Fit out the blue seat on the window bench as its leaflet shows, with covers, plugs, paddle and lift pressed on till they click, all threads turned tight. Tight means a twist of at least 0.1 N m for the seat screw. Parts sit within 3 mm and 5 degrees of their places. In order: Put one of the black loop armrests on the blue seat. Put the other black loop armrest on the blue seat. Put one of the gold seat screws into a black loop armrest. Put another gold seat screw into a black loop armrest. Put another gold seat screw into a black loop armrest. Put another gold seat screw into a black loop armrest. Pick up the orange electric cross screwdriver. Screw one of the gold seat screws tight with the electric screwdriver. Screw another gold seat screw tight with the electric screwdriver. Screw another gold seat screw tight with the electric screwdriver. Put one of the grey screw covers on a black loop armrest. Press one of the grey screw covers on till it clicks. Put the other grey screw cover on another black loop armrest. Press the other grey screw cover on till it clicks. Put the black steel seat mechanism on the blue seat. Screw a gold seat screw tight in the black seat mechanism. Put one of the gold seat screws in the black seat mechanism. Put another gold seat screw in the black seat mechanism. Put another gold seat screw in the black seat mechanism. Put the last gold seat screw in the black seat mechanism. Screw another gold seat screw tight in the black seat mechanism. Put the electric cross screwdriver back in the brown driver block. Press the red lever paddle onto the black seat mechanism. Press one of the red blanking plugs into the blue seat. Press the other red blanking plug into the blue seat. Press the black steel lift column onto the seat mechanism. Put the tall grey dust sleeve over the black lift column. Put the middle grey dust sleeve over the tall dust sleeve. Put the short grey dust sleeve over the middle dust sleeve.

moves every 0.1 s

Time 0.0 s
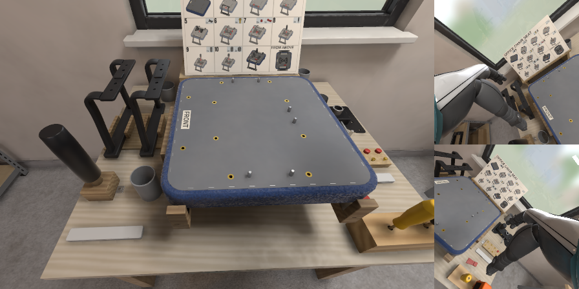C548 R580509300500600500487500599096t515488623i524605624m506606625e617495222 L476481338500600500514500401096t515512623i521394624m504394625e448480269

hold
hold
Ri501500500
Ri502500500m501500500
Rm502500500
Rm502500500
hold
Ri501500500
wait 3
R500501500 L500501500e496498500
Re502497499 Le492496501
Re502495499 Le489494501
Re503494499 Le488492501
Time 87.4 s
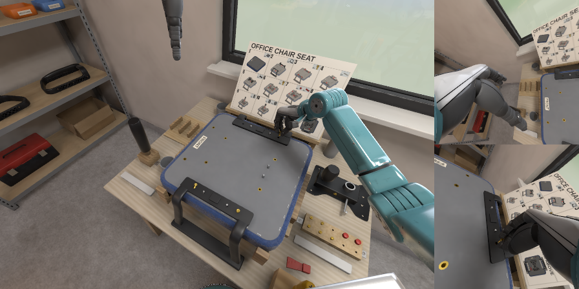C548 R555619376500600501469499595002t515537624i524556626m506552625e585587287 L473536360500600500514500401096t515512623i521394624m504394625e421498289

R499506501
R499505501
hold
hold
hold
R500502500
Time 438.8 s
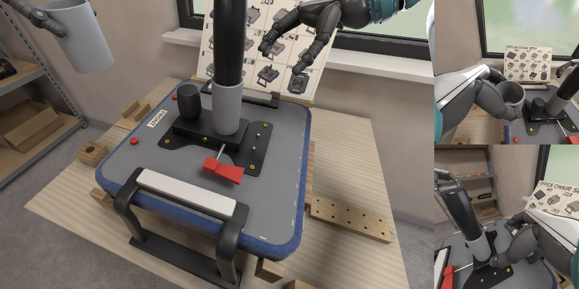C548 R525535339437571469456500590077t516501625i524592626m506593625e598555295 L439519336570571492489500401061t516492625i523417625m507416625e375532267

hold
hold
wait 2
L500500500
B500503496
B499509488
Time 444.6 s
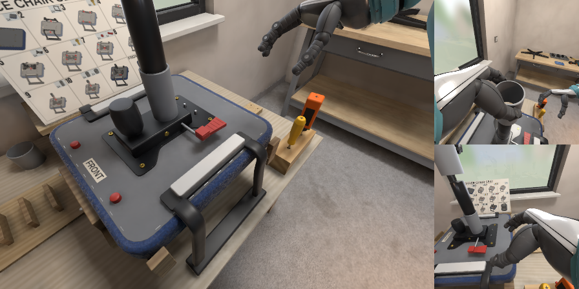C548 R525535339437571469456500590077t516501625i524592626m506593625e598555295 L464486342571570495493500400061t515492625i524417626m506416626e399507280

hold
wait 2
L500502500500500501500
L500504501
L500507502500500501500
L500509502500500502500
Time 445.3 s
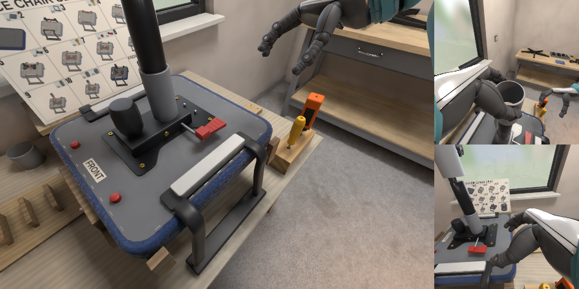C548 R525535339437571469456500590077t516501625i524592626m506593625e598555295 L464488342570571495493500400061t515492625i524417626m506416626e399508280

L500514501
L500519500
L500530500
L500538500
L500543500
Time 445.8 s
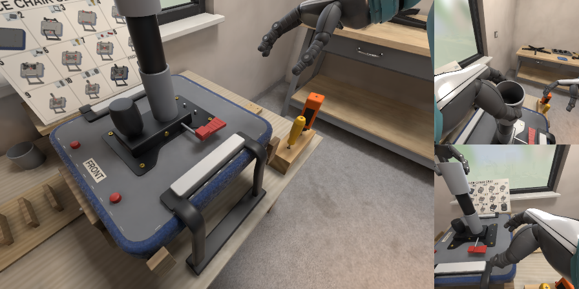C548 R525535339437571469456500590077t516501625i524592626m506593625e598555295 L464503342569572495493500400061t515492625i524417626m506416626e394516280

L499543500e482528494
L500540500e485522493
L500533500
L500523499
L500515500
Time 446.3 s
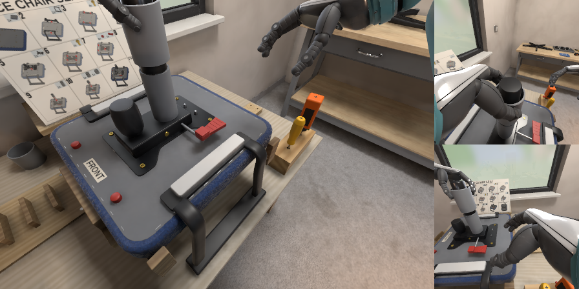C548 R525536339437571469456500590077t516501625i524592626m506593625e598556295 L464520342569572495493500400061t515492625i524417626m506416626e387528278

L500507501
hold
hold
hold
L499501499
L499503498
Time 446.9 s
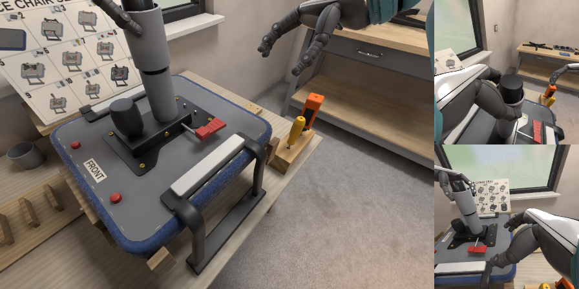C548 R525536339437571469456500590077t516501625i524592626m506593625e598555295 L464522342569572495493500400061t515492625i524417626m506416626e386529278

L499504498
L500505499
L500506499
L500506499
L500505500
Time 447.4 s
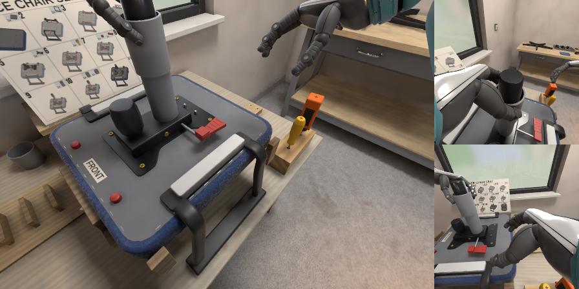C548 R525536339437571469456500590077t516501625i524592626m506593625e598555295 L464524342569572495493500400061t515492625i524417626m506416626e385531277

L500504500
hold
hold
hold
L500507500
L500516500
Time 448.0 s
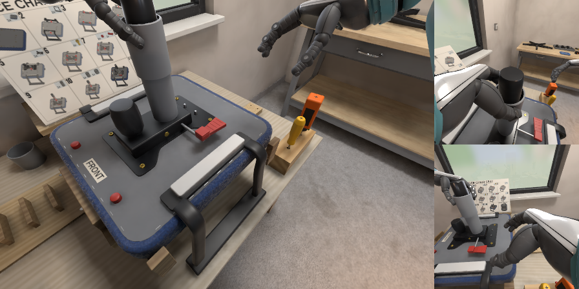C548 R525536339437571469456500590077t516501625i524592626m506593625e598556295 L464526342569572495493500400061t515492625i524417626m506416626e385532277

L500529500
L500538500
L500544500
L500543501
L500533500e494514493
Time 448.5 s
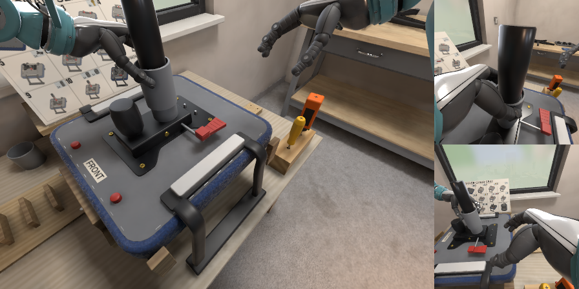C548 R525536339437571469456500590077t516501625i524592626m506593625e598556295 L464546342569572495493500400061t515492625i524417626m506416626e381543273

L500522500
L500512500t502484499i499509499m501509499
L500507500
L500503500
hold
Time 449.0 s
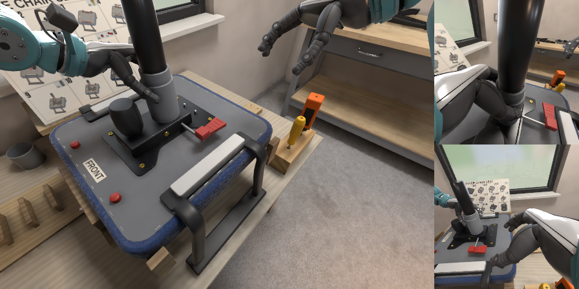C548 R525535339437571469456500590077t516501625i524592626m506593625e598555295 L464552341569572495493500400061t516493625i524418626m507416626e380545272

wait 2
Lt501487499i499506499m500506499
Lt500496500i500502500m500502500
Lt500501500i500499500m500499500
Lt500501500i500499500m500499500
Lt500501500i500498500m500498500
Lt500502500i500498500m500498500
Lt500505500i500493500m500493500
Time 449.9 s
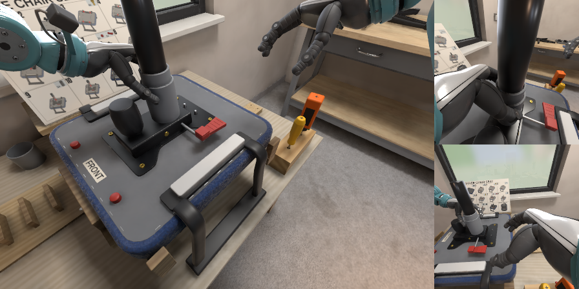C548 R525535339437571469456500590077t516501625i524592626m506593625e598555295 L464552341569572495493500400067t515496624i524415625m507413626e380545272

Lt500510500i500488500m500489500
Lt500507500
Li500494500
L499500500
L495499500
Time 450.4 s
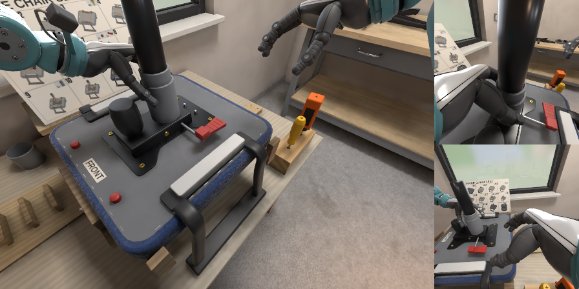C548 R525535339437571469456500590077t516501625i524592626m506593625e598555295 L464552341569572495493500400087t515504624i524403626m507403626e380545272

L489498501
L482496501
L476493501
L469486502499499500500
L462482504497499500500
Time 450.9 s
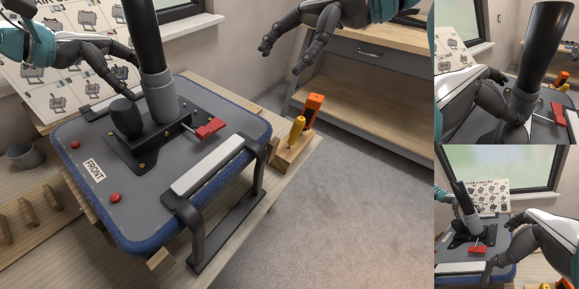C548 R525535339437571469456500590077t516501625i524592626m506593625e598555295 L452547342569572495494499400086t516504624i524403626m507403626e377544268

L455488505492500500500
L450496505488500500500
L448498499486498500500
L448496492487497499500e492489490
L448496487488496499500e490489486
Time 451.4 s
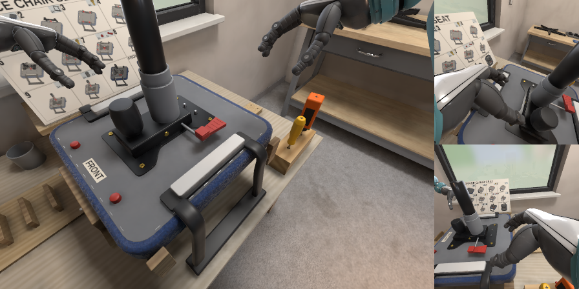C548 R525535339437571469456500590077t516501625i524592626m506593625e598555295 L425544341570569482496478403087t516504624i524403626m507403626e373540264

L448498485490495499500
L449501485491493499500
L448504486492492499500
L448507488493491498500
L448511490495490498500
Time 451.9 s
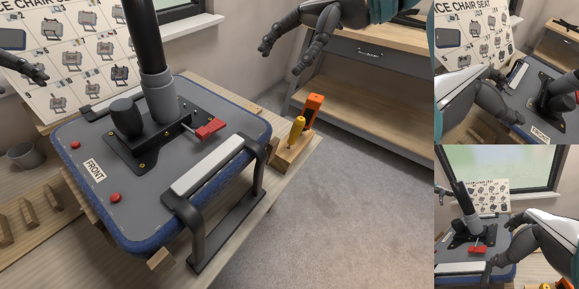C548 R525535339437571469456500590077t516501625i524592626m506593625e598555295 L398546335575564482509464407087t516504624i524403626m507403626e368538255

L449516493497489499500
L450519496498488500500
L452523499499486500500
L453526502500484500500e494503486
L455529504501483501500
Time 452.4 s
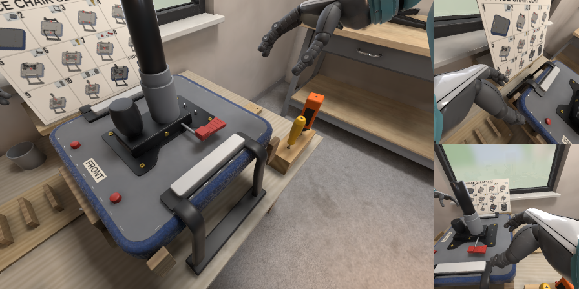C548 R525535339437571469456500590077t516501625i524592626m506593625e598555295 L372557334578562500531461413087t516504624i524403626m507403626e365539248

L458529506502483502500
L462530508503482503500
L465530510504482504500
L469529510505482504500
L472528510505482505500
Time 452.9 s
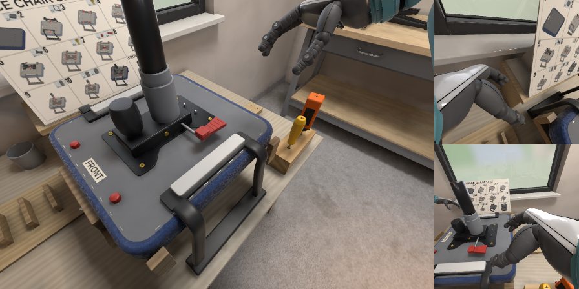C548 R525535339437571469456500590077t516501625i524592626m506593625e598555295 L353573340570565529559469425087t516504624i524403626m507403626e363544242

L475528510504482506500
L477527511504482506500
L479526512504482506500
L480525511504482507500
L482524511504483508500
